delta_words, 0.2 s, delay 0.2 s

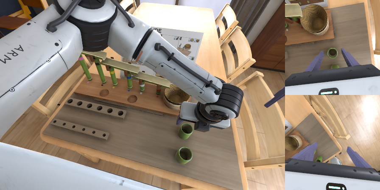R 410 308 151, 0 100 0, 50 0 -86, 128. L 187 469 220, 7 97 25, 97 0 -26, 76. Base. Head 14 52. Camera 1279, 0 79 62, 100 0 0

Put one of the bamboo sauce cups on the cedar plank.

R right 0 L left 3 down 35 tipaway 0 B500500500 E501499
